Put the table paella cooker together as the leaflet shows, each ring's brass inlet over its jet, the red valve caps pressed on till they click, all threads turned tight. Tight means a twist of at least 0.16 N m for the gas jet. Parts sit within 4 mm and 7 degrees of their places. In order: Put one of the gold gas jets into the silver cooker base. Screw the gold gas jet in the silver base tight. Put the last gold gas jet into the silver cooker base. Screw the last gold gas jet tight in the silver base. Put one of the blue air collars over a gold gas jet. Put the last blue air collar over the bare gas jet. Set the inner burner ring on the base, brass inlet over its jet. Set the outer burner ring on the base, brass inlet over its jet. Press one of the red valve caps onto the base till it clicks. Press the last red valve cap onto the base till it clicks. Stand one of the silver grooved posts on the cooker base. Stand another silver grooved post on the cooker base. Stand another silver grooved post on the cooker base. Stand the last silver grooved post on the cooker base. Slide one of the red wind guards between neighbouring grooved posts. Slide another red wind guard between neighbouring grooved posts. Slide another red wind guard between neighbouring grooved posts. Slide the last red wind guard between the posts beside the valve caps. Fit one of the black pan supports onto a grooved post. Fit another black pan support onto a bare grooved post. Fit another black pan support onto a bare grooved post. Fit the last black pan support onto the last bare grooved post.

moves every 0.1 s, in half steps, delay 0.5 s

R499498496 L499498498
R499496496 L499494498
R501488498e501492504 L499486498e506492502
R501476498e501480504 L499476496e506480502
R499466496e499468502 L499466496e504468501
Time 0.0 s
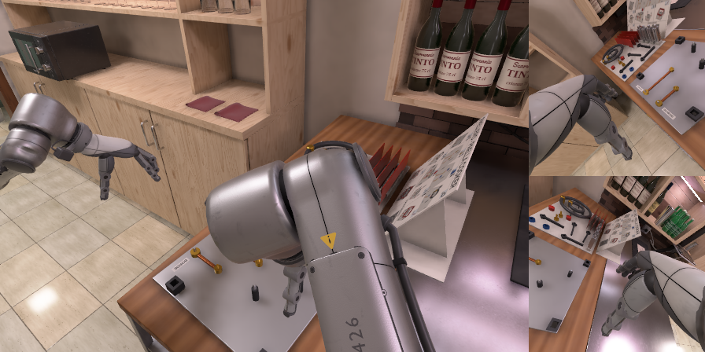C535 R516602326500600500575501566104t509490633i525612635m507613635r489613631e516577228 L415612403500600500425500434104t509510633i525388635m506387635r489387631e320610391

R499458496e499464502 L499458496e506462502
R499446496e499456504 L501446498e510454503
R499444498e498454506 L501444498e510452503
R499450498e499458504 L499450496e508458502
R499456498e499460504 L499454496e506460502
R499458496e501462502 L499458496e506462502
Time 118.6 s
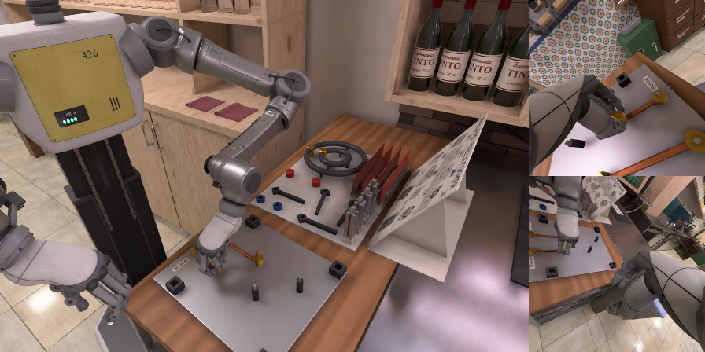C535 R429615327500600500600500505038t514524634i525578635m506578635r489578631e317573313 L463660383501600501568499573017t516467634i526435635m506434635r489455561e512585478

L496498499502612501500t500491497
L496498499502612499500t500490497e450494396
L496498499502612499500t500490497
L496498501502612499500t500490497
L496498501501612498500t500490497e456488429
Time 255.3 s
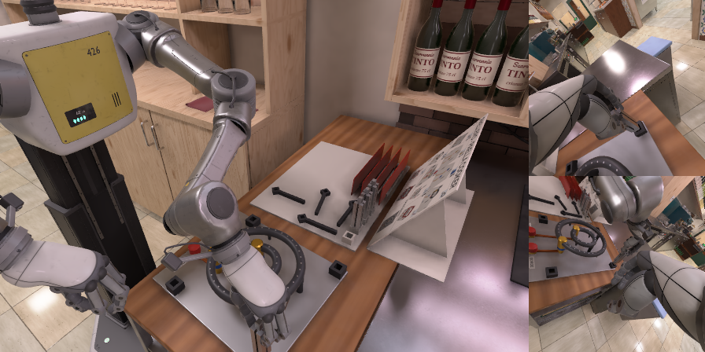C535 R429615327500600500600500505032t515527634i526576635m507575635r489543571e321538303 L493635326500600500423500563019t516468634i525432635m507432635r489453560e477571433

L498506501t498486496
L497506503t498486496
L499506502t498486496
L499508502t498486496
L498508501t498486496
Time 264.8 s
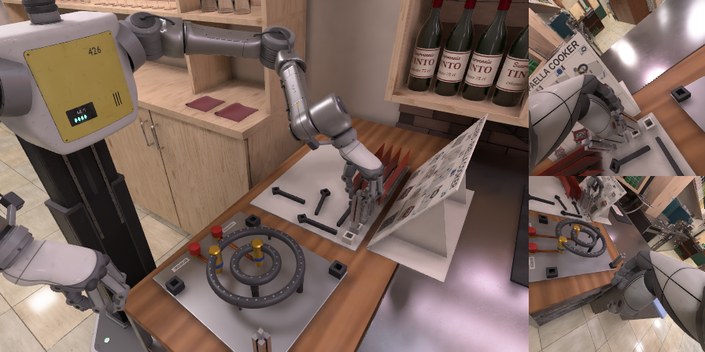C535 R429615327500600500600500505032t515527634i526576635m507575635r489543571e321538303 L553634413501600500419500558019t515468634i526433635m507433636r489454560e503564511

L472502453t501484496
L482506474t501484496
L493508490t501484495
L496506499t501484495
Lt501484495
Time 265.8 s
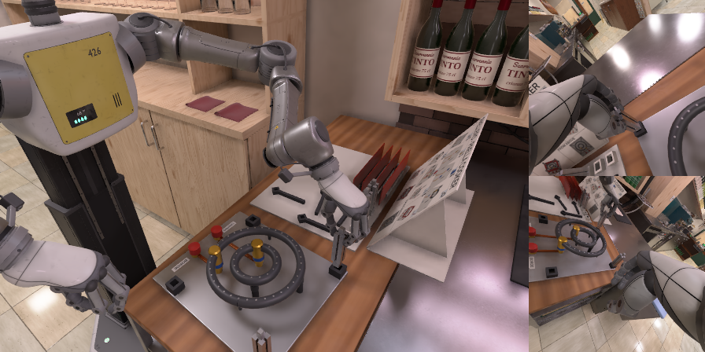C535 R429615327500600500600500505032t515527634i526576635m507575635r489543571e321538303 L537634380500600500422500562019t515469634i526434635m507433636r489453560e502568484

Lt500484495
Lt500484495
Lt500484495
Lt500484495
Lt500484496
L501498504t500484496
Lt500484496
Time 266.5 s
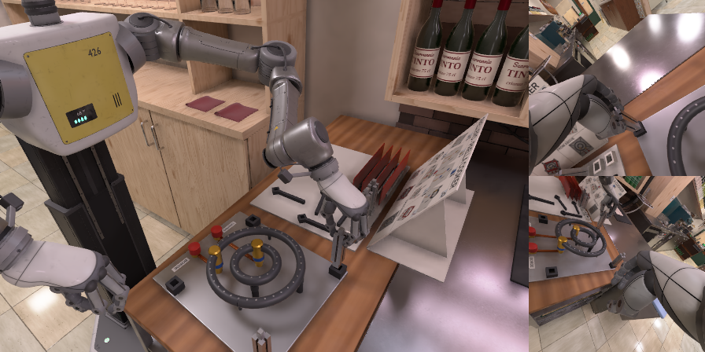C535 R429615327500600500600500505032t515527634i526576635m507575635r489543571e321538303 L537635380500600500422500562019t515469634i526434635m507434636r489453560e502568484

Lt500484495
L499496504t500484495
Lt500484495
Lt500484495
L499502502502502499500t500484495
L500506500505504497500t500484496
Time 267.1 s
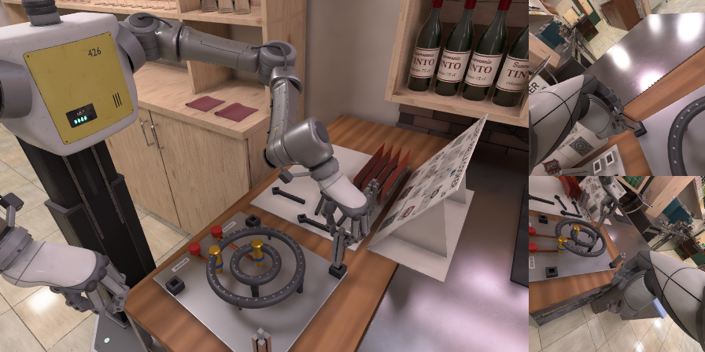C535 R429615327500600500600500505032t515527634i526576635m507575635r489543571e321538303 L537635380500600500422500562019t515469634i526434635m507434636r489453560e502568484

L500508500t500484496
L499508502502500499500t500484496
L499510504t500484495
L499510504t500484495
L501508504t500484495
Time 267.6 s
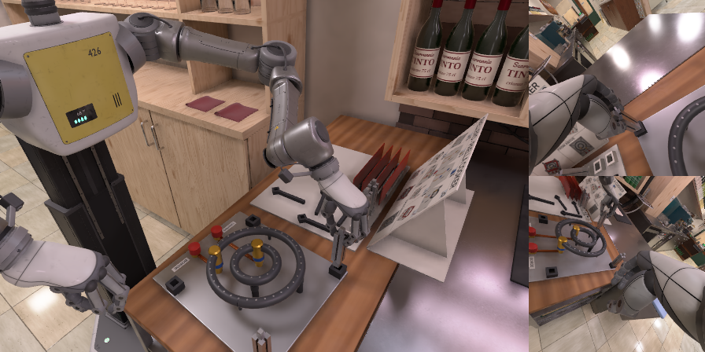C535 R429615327500600500600500505032t515527634i526576635m507575635r489543571e321538303 L537635381501600501422500563019t515469634i526434635m507433636r489453560e502568484

L501508504t500484495
L501508502t500484495
L501510502t500484496i498507498
L499510502t500484496e496504493
L499510504t500484496e497500495
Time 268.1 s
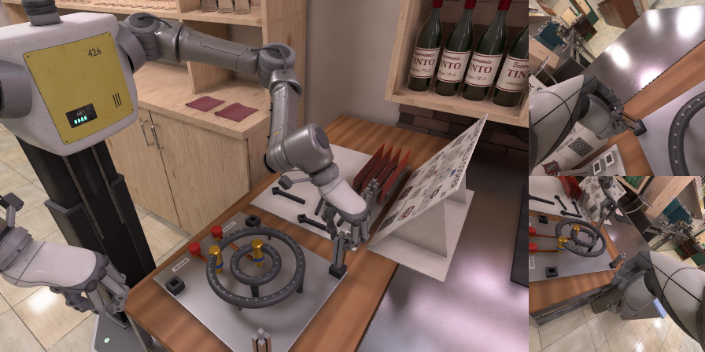C535 R429615327500600500600500505032t515527634i526576635m507575635r489543571e321538303 L537638380502600503423499563019t515469634i526434635m507434636r489453560e502570482

Lt499484496
L499502504t499484495
Lt499484495
Lt499484495
Lt499485496
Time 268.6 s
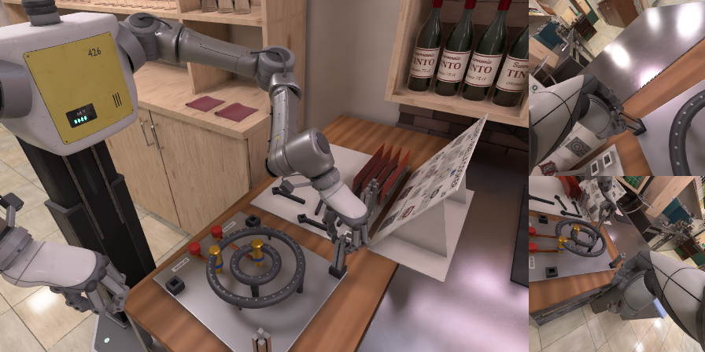C535 R429615327500600500600500505032t515527634i526576635m507575635r489543571e321538303 L538641380502600503423499563019t515468634i525433635m506433636r489453560e501571482

Lt499493498i500503499m500504498
Lt500500501i500499500m500500501
Lt500501500m500499500
Li500499500m500499500
Lt500500499i500499500m500499499
Lt500501500i500498500m500498500
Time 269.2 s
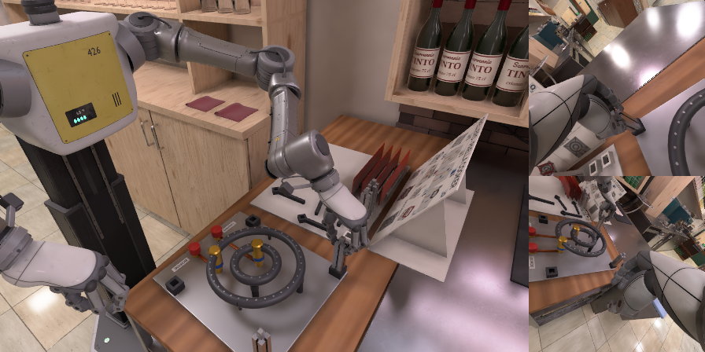C535 R429615327500600500600500505032t515527634i526576635m507575635r489543571e321538303 L538642380502600503423499563019t515468634i525433635m506434636r489453560e501571481

Lt499504500i500495500m500494500r500501501
Lt499506500i500493500m500492500r500502505
Lr500503507
Lt500501500r500503507
Li501498500r500501506
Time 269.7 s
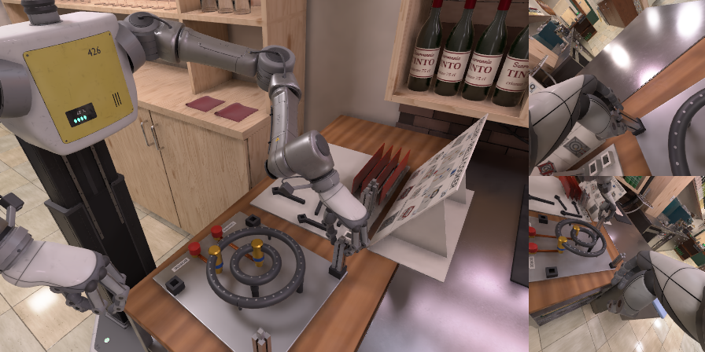C535 R429615327500600500600500505032t515527634i526576635m507575635r489543571e321538303 L538642380502600503423499563023t515471634i525432635m507432636r489453560e501571481

hold
L499484504
L499462504r500500501
L506442516
L517434536
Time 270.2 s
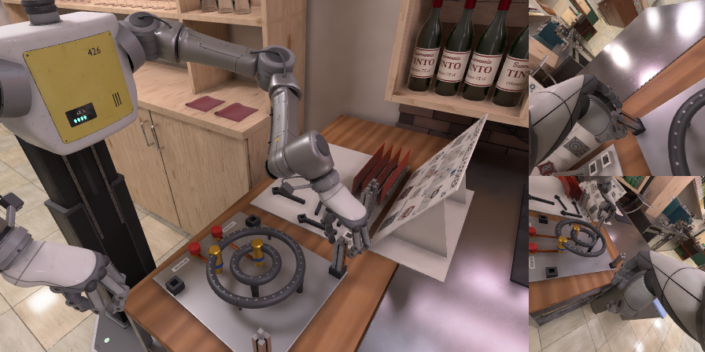C535 R429615327500600500600500505032t515527634i526576635m507575635r489543571e321538303 L538642380502600503423499563036t514476634i525424635m507424636r489456567e501571481

L535450568498498501500
L551478600498496501500e509480579
L560502619498494501500e503488592
L563506622498494501500e500484587
L560508619497494503500
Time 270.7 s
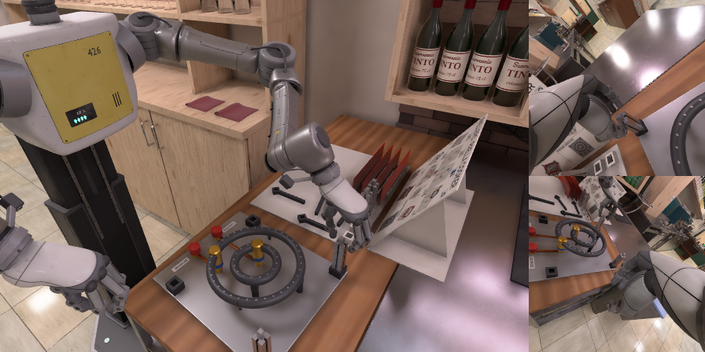C535 R429615326500600500600500505032t515527634i526576635m507575635r489543571e321538303 L538636381502600503423499563036t514475634i526423635m507423636r489457571e502568483

L558504612
L548504595499496502500
L537506573
L524508548498498499500
L513510529498498499500
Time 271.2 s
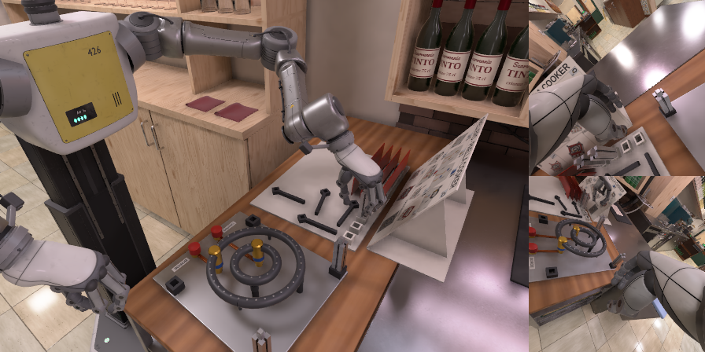C535 R429615327500600500600500505032t515527634i526576635m507575635r489543571e321538303 L551631405501600501420500561036t514475634i526423635m507423636r489457571e504562504

L504510514
L501506504
hold
hold
hold
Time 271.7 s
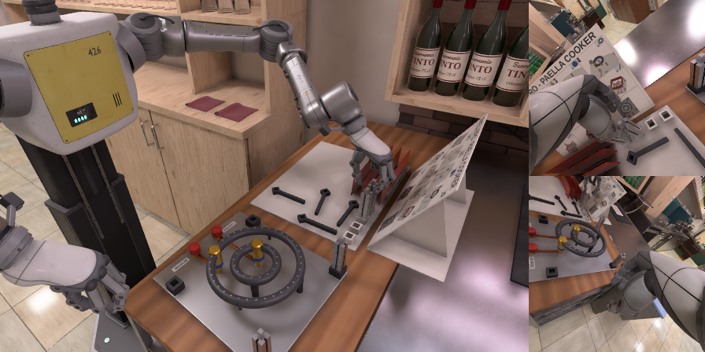C535 R429615327500600500600500505032t515527634i526576635m507575635r489543571e321538303 L562632426500600500419500558036t514475634i526423635m507423636r489457571e502560518

L498514501
L498528501502500501500
L498536501
L498530499
L498522501e501510488
L497514503
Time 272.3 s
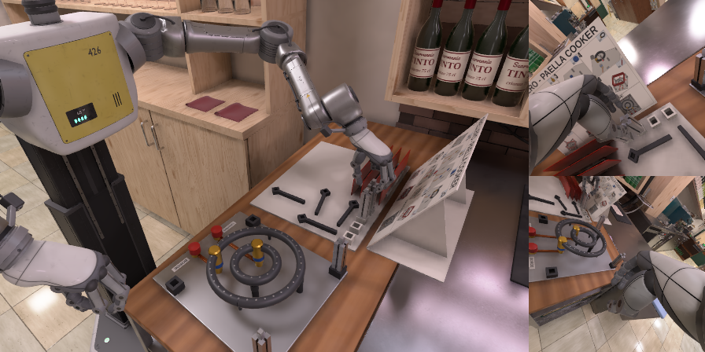C535 R429615327500600500600500505032t515527634i526576635m507575635r489543571e321538303 L563634427500600500418500558036t514475634i526423635m507423636r489457571e501561519

L499506504
L498504501
hold
L498500501
hold
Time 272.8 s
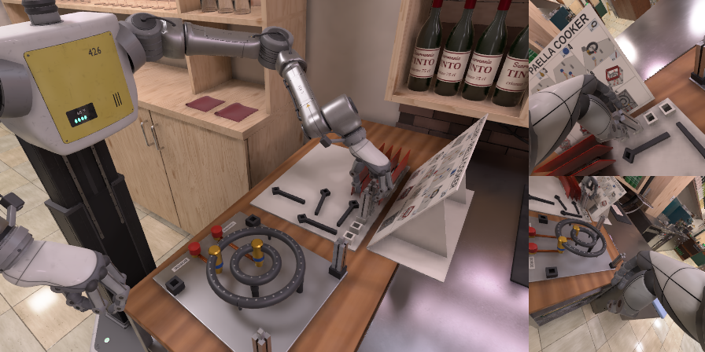C535 R429615327500600500600500505032t515527634i526576635m507575635r489543571e321538303 L563642427499600501418499558036t514475634i526423635m507423636r489457571e501566517

hold
Lt500497500i500501500m500502500
Lt501494500i500504500m500506500
hold
Lt501495500i500504500m500506500
Lt501496500i500504500m500506500
Lt501496500i500504500m500506500
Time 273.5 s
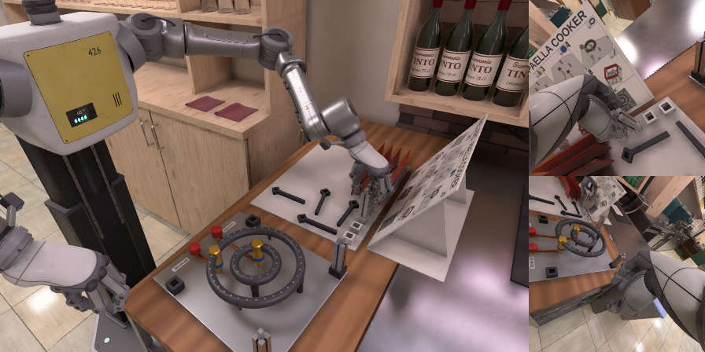C535 R429615327500600500600500505032t515527634i526576635m507575635r489543571e321538303 L563643427500600501418500558036t514475634i526423635m507423636r489457571e501566517

Lt500501500i500504500m500501499
Li500504500
Li500505500
Lt501494499i499500500m500503499
Lt501487497i499502499m500506499r500500498
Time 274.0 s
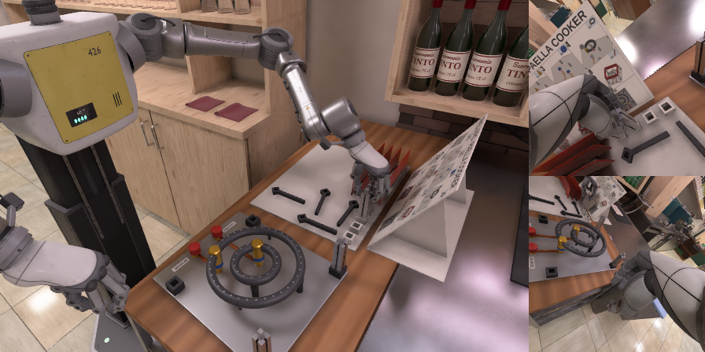C535 R429615327500600500600500505032t515527634i526576635m507575635r489543571e321538303 L563643427500600501418500558023t515469635i526429635m507431636r489457571e501566517

Lt502482495i499505498m500508498r500500497
Lt502483495i499507498m500509497r500500497
Lt501484495i499508497r500500497
Lt501484495m499509496r500500497
Lt501484496i499507498r500500497
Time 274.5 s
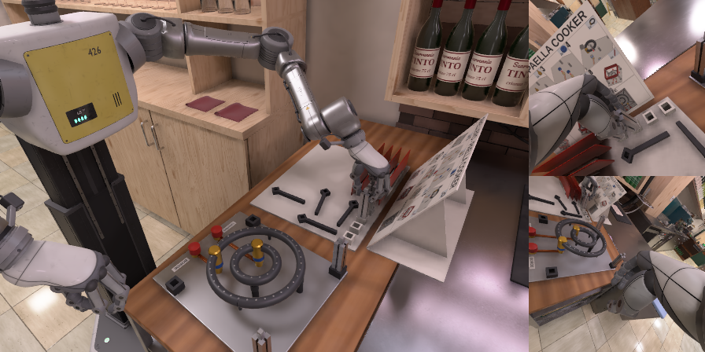C535 R429615327500600500600500505032t515527634i526576635m507575635r489543571e321538303 L563643427500600500418500558021t515469635i526432636m507432635r489457571e501566517

Lt501484495r500499497
Lt501484495r500499497
Lt501484495r500499497
L499486502t501484496r500499497
L499464502t501484496
L485446496500506500500t501484496r500499499
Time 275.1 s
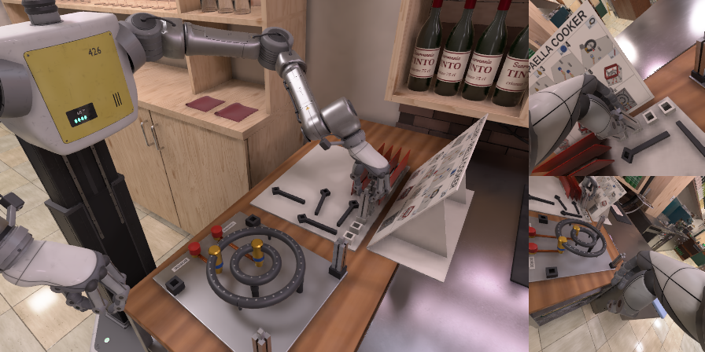C535 R429615327500600500600500505032t515527634i526576635m507575635r489543571e321538303 L563643427500600501418500558019t516468634i526432635m507433635r489456566e501566517

L459440484500516500500t501484495r500499499
L426448468500528500500t501484495
L400460457500538500500t501484495
L382468448500544500500t501484495e502476499
L374472445499546502500t501484495e505474489
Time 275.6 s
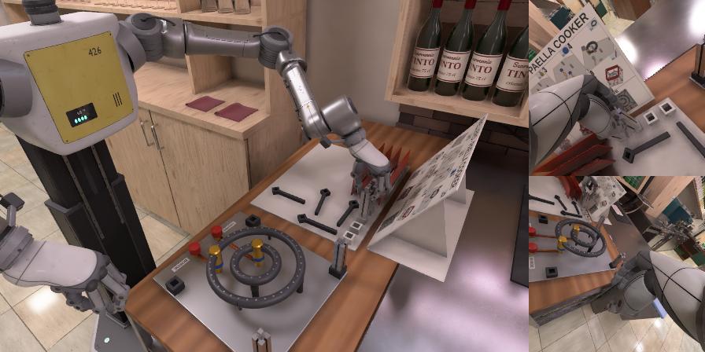C535 R429615327500600500600500505032t515527634i526576635m507575635r489543571e321538303 L563641427500600500418499558019t516468634i526432635m506433635r489455561e501565518

L374474445499548502500t501484495
L374474445499548502500t500484495
L372474445501548502500t500484495
L372474445501548502500t500484495
L372474445499548502500t500484495e510480449
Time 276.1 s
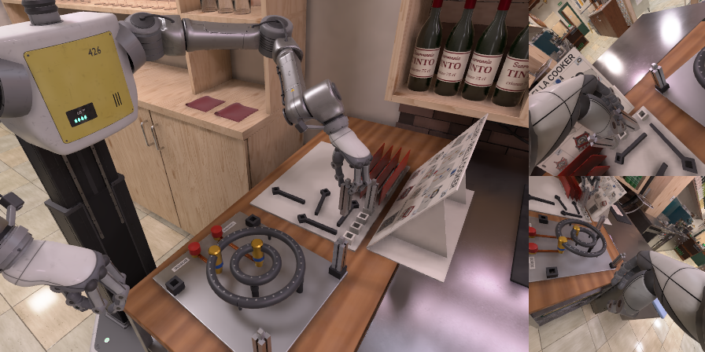C535 R429615327500600500600500505032t515527634i526576635m507575635r489543571e321538303 L544629419501600500435500576019t516468634i526432635m506433635r489454560e501557521

L372476445499548502500t500484495e511478439
L372480445499548502500t500484495e509482432
L372486445499548502500t500484495m500509496e507488423
L372490445499548502500t500484496
L372498445499548502500t500484496
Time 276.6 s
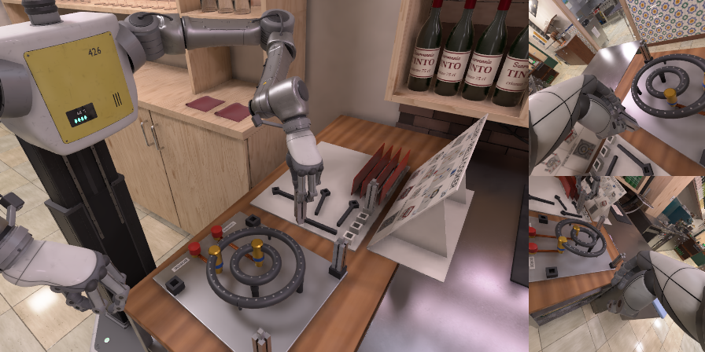C535 R429615327500600500600500505032t515527634i526576635m507575635r489543571e321538303 L513623404501600501471499596019t516468634i526432635m506433635r489454560e503553515

L374504445499546502500t500484495
L374516447499546502500t500484495
L379530451500546500500t500484495
L388544456500542500500t500484495e478518396
L407546461499534502500t500484495
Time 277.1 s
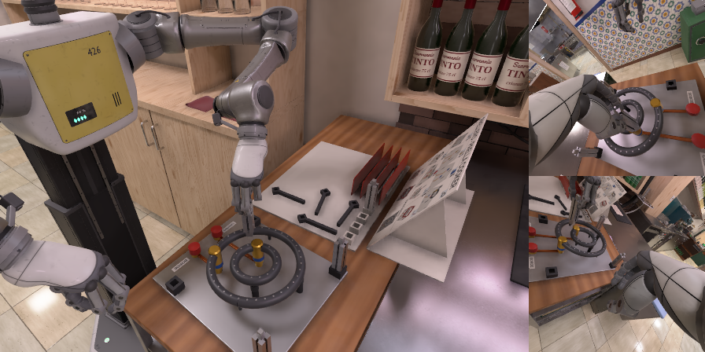C535 R429615327500600500600500505032t515527634i526576635m507575635r489543571e321538303 L481619390501600501513499599019t516468634i526432635m507433635r489454560e505549498

L429542472499526502500t500484495
L453534482498518501500t500484495
L473524492498510499500t500484495
L487514501t500484495
L495508503t500484495
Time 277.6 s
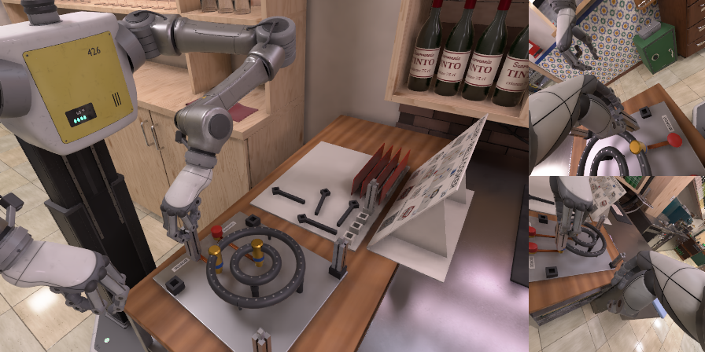C535 R429615327500600500600500505032t515527634i526576635m507575635r489543571e321538303 L450625376501600501551498586019t516468634i526432635m507433635r489454560e502552472

L499504504t500484495
L499500502t499484496
Lt499484496
Lt499484496
L499498504t499484495i499506498
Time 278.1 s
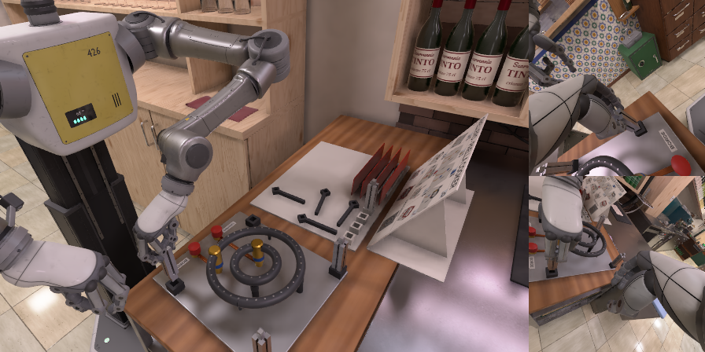C535 R429615327500600500600500505032t515527634i526576635m507575635r489543571e321538303 L439634371501600501563499578019t516468634i526432635m507433635r489454560e498557461

Lt499484495
Lt499484495
Lt499484495
Lt499484495
L498500501t499484495
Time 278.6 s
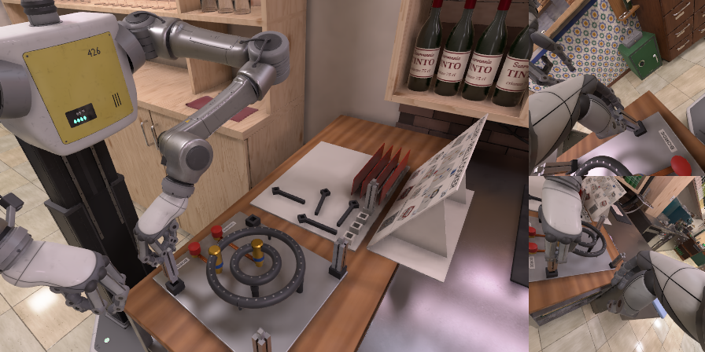C535 R429615327500600500600500505032t515527634i526576635m507575635r489543571e321538303 L439635371501600501563499578019t516468634i526433635m507433635r489454560e498558461

L498504501t499484495
L498508501t499484495
L498510501501500498500t499484495
L498510501t499484495
L499508504t499484495
L499508504t499484496m499510496
L499508504t499484496
L497508503t499484495
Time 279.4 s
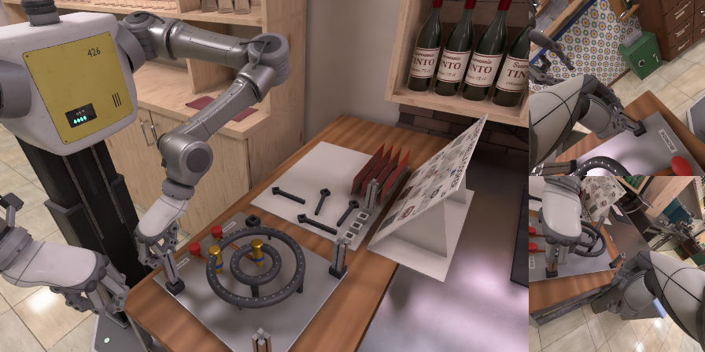C535 R429615327500600500600500505032t515527634i526576635m507575635r489543571e321538303 L439636370501600501563499578019t516468634i526433635m507433635r489454560e498559461

L497508503t499484495m500509496
L498508501t499484495
L498508501t499484495
L497508503t499484495
L497508503t499484495
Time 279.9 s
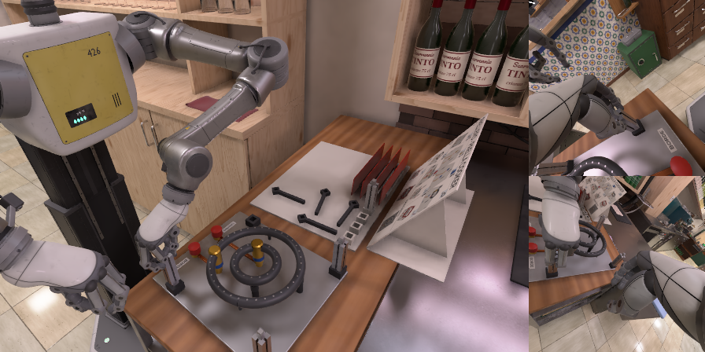C535 R429615327500600500600500505032t515527634i526576635m507575635r489543571e321538303 L438639370502600501563498578019t515468635i525433635m506433635r489454560e497561461

Lt499484496
Lt499484495
Lt499484496
L497502503t499484496i500505499
L499498502t499484496
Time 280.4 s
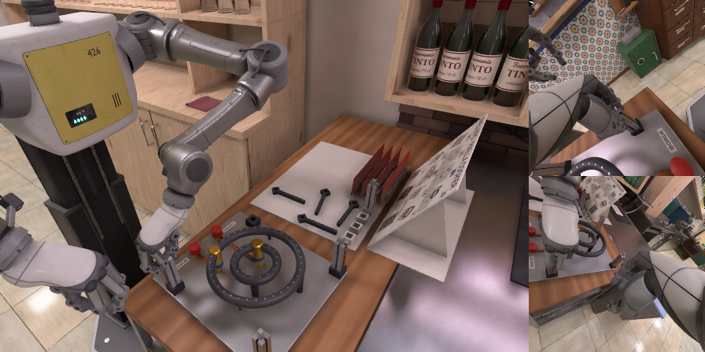C535 R429615327500600500600500505032t515527634i526576635m507575635r489543571e321538303 L438642370502600501563498578019t516468634i525433635m507433635r489454560e497563460

Lt499484495
Lt499484495
Lt499484495
L499498504t498484495
Lt498484495
Lt498484496
Lt498484496
Lt499485496
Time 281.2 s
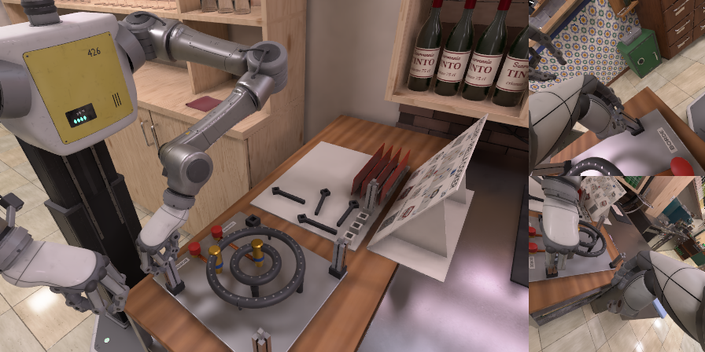C535 R429615327500600500600500505032t515527634i526576635m507575635r489543571e321538303 L438642370502600501563498578019t515468634i526433635m507433635r489454560e497564460

Lt499493498i499502499m500504498
Lt500500499i500499500m500500501
Lm500499500
Lt500501500
Li500499500m500499499
Lt500501500i500498500m500498500
Lt499504500i500494500m500494500r500501501
Lt499506500i500493500m500493500r500502505
Lt499504500r500502508
Lr500501508
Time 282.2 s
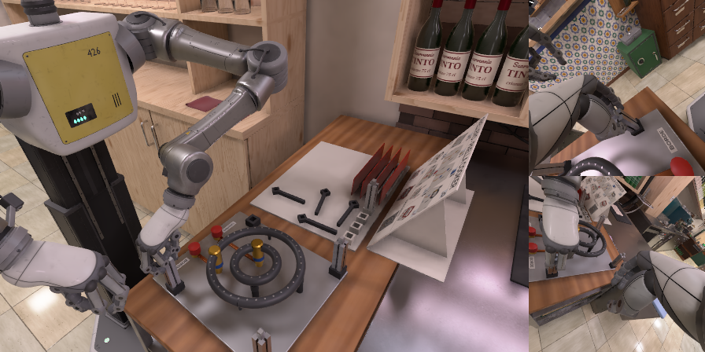C535 R429615327500600500600500505032t515527634i526576635m507575635r489543571e321538303 L438642370502600501563498578023t515470634i526432635m507431635r489454560e497564460

Lr500501506
hold
L499486504i499500500
L496468505r500500501
L509448511500496500500t500499500
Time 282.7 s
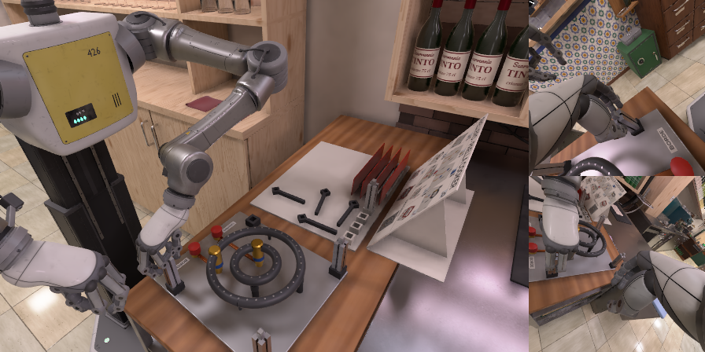C535 R429615327500600500600500505032t515527634i526576635m507575635r489543571e321538303 L438642370502600501563498578036t514476634i526424635m507424635r489456566e497564460

L532436519500488500500
L565448535500478500500
L593474552500466500500
L614494561500460500500
L619502563500458500500
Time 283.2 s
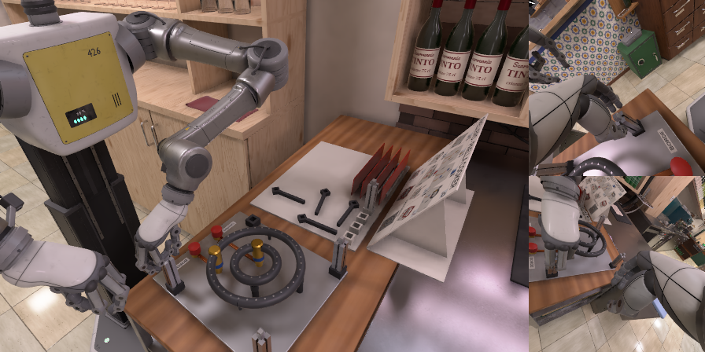C535 R429615327500600500600500505032t515527634i526576635m507575635r489543571e321538303 L438638370501600501563498578036t514476634i525424635m507424635r489457571e497562460

L617502563500458500500
L615502562500458500500e506502595
L617502563500456500500e502494588
L618502561500458500500e498496580
L618502561500458500500e494502571
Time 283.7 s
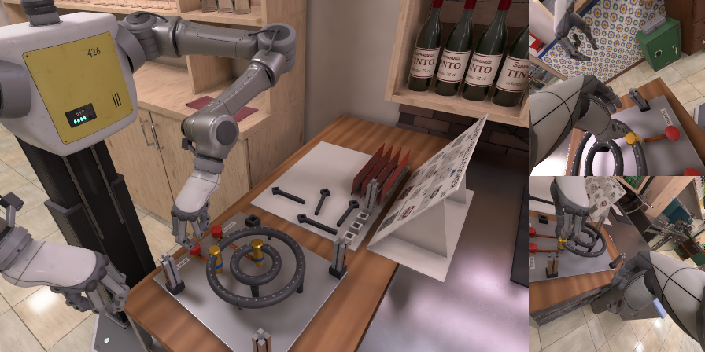C535 R429615327501600500600499505032t515527634i526576635m507575635r489543571e321538303 L459629381501600501541499591035t514475634i525424635m507424635r489457571e503557479

L617500563501458498500e492502566
L617500563501458498500e491498560
L617500563501458498500e490496556
L617502563500458500500e491498547
L617500563501456498500e492498535
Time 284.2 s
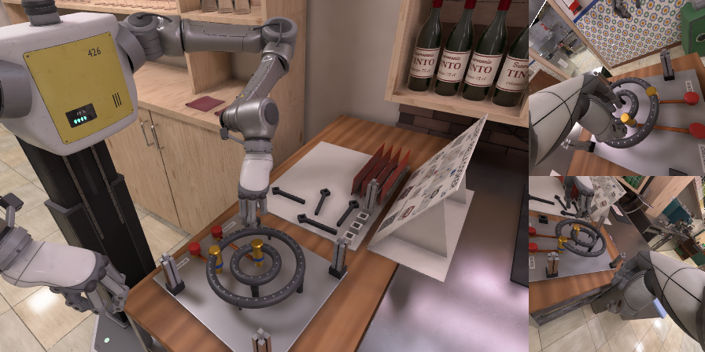C535 R429615327500600500600499505032t515527634i526576635m507575635r489543571e321538303 L489630396500600501504499600035t514475634i525424635m507424635r489457571e504557503

L618500561499458498500
L616500560499458498500
L617502563501458498500
L616500560501458498500
L612500559501458498500
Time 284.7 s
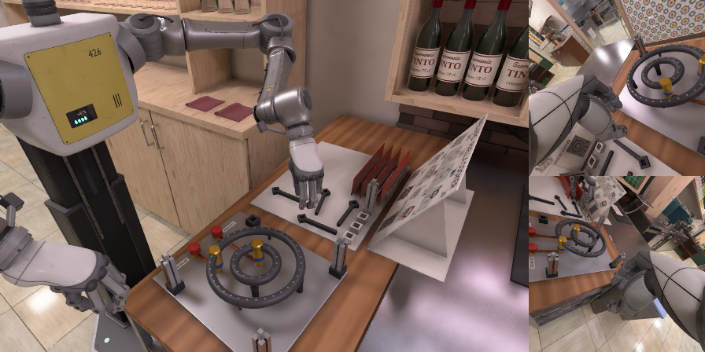C535 R429615327501600500600499505032t515527634i526576635m507575635r489543571e321538303 L520631412499600501467499594035t514475634i525424635m507424635r489457571e502556519

L605502555501460498500
L589502546501468498500e501506488
L569502534499476498500e505504483
L543504523499484496500
L521510512501490496500
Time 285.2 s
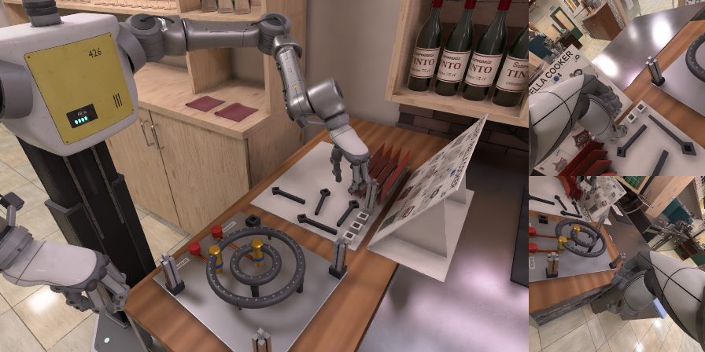C535 R429615327500600500600500505032t515527634i526576635m507575635r489543571e321538303 L550631427499600500435499576035t514475634i525424635m507424635r489457571e500557525

L509508505
L503506503
L500502500500500500500
hold
hold
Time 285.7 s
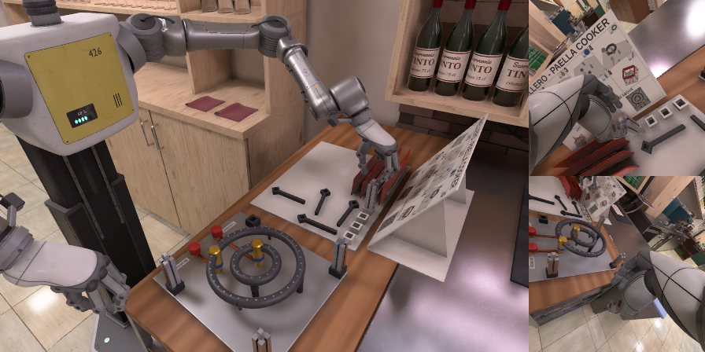C535 R429615327500600500600500505032t515527634i526576635m507575635r489543571e321538303 L569632437500600500419500559035t514475634i525424635m507424635r489457571e501558524

hold
hold
L496500501
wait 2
L498500501
L498512501
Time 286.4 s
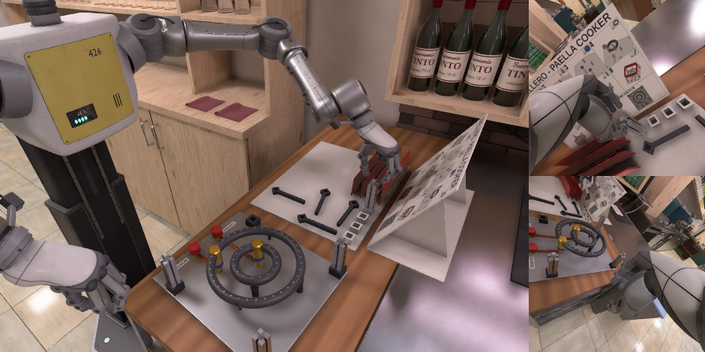C535 R429615327500600500600500505032t515527634i526576635m507575635r489543571e321538303 L570634437500600501418499558035t514475634i525424635m507424635r489457571e501559523

L498526501
L498534501
L498532501
L498522501
L498516501
L498508501
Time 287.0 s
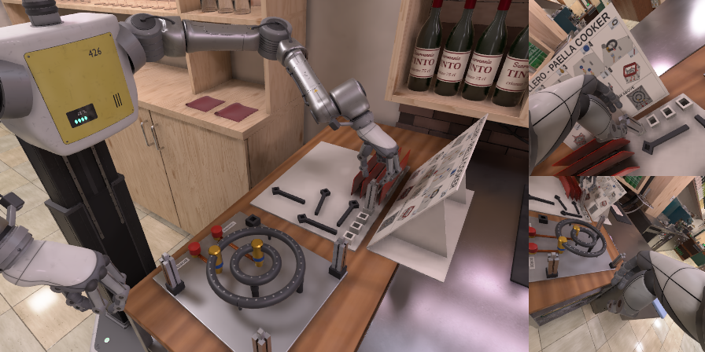C535 R429615327500600500600500505032t515527634i526576635m507575635r489543571e321538303 L569635437500600500418500558035t514475634i525424635m507424635r489457571e501560523

L498504501
hold
hold
L499498502
hold
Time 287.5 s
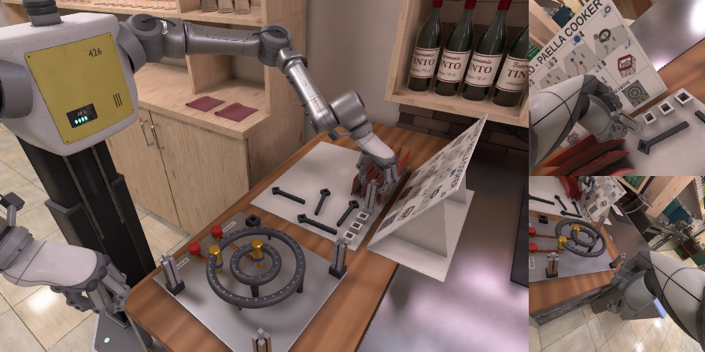C535 R429615327500600500600500505032t515527634i526576635m507575635r489543571e321538303 L569642436500600501418499558035t514475634i525424635m507424635r489457571e500565522

Lt500498500i500501500m500501500
Lt501495500i500504500m500504500
Lt501495500i500504500
Lt501495500i500504500m500504500
Lt501496500i500504500m500504500
Lt501496500i500504500m500504500
Lt501496500i500505500m500505500
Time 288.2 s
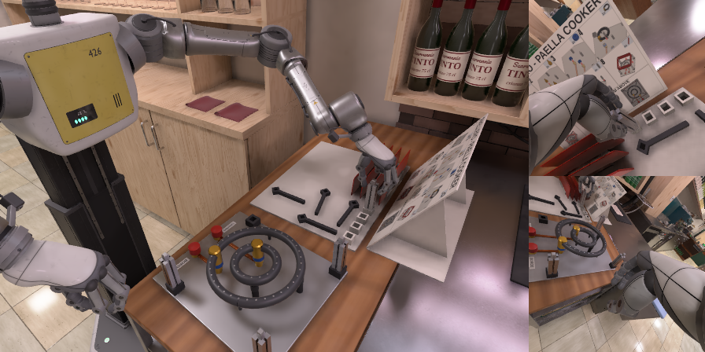C535 R429615327500600500600500505032t515527634i526576635m507575635r489543571e321538303 L569643436500600500418499558034t515474634i525424635m507424635r489457571e500565521

Lt500499500i500501500m499500500
Lt501493498i500502499m499502499r500500499
Lt501487496i499505498m499505498r500500497
Lt501484495i499507498m500507497
Lt501485496i499508498r500500497
